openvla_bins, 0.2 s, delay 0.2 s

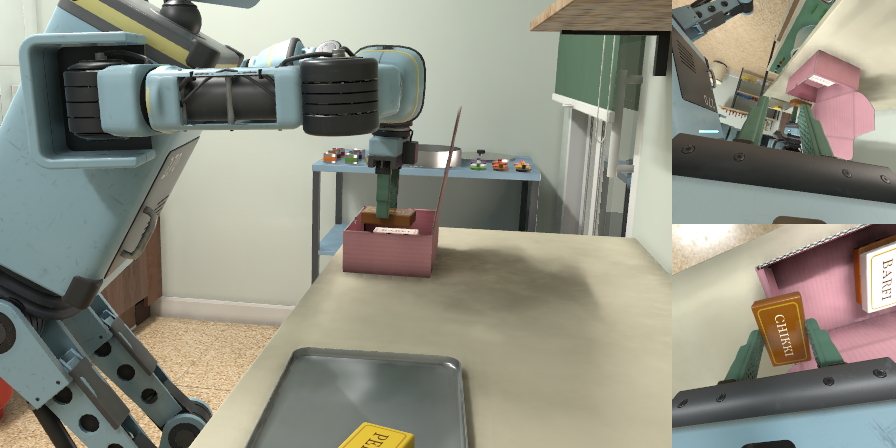R 86 -28 1244, -4 97 22, 28 -20 94, 52. L -18 -223 1621, -4 79 -61, 100 6 1, 36. Base. Camera 1168, 2 -98 -21

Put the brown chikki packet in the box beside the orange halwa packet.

129 130 138 129 125 126 113 128 128 128 128 128 128 84 128 128 128
